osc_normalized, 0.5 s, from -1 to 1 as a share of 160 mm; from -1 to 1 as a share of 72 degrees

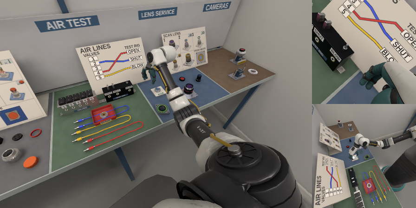R 606 -398 1008, 2 1 -100, 98 18 2, 50, tips 15 14 124, 24 79 125, 6 80 125, -10 40 66, -22 39 60. Base. Head -36 46. Camera 68 -52 1477, 55 -41 -73, -59 -81 1

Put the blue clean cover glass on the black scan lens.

[0.000, -0.324, -0.379, -0.002, 0.003, -0.211, -0.06, 0.000, 0.000, 0.000, 0.000, 0.000, 0.000, 0.000, 0.000, 0.000, 0.000, 0.000, 0.000, 0.000, 0.000, 0.000, 0.000, 0.000, 0.000, 0.000, 0.000]
